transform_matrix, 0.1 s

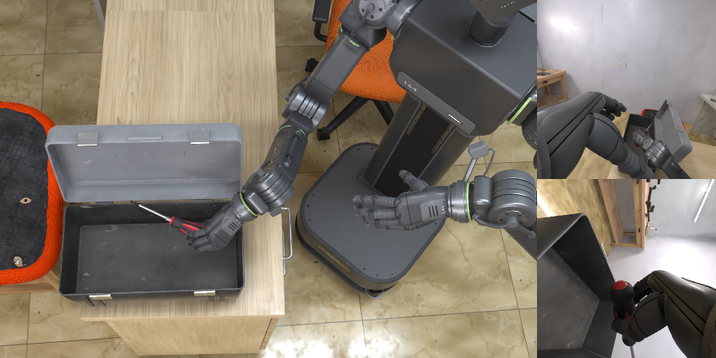R 639 -209 193, 33 -66 -67, 92 39 8, 24, tips 14 22 104, 15 58 105, 3 59 105, -11 54 102, -23 55 92. L 461 46 552, -12 -73 -67, -96 26 -12, 81, tips 13 10 103, 18 -89 104, 3 -89 105, -11 -90 102, -24 -88 86. Camera 914 107 1508, -33 -20 -92, -65 76 6
right matrix: -0.209 0.920 0.332 0.639 0.643 0.386 -0.662 -0.209 -0.737 0.075 -0.672 0.193; gripper: 0.024; thumb: 0.014 0.022 0.104; index: 0.015 0.058 0.105; middle: 0.003 0.059 0.105; ring: -0.011 0.054 0.102; little: -0.023 0.055 0.092
left matrix: -0.267 -0.957 -0.115 0.461 -0.627 0.263 -0.734 0.046 0.732 -0.123 -0.670 0.552; gripper: 0.081; thumb: 0.013 0.010 0.103; index: 0.018 -0.089 0.104; middle: 0.003 -0.089 0.105; ring: -0.011 -0.090 0.102; little: -0.024 -0.088 0.086

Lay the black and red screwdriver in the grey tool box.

right matrix: -0.314 0.924 0.218 0.644 0.657 0.377 -0.653 -0.203 -0.686 -0.061 -0.725 0.144; gripper: 0.010; thumb: 0.015 0.059 0.085; index: 0.016 0.035 0.096; middle: 0.004 0.047 0.100; ring: -0.010 0.049 0.100
left matrix: -0.268 -0.957 -0.116 0.461 -0.626 0.264 -0.734 0.046 0.732 -0.124 -0.670 0.552
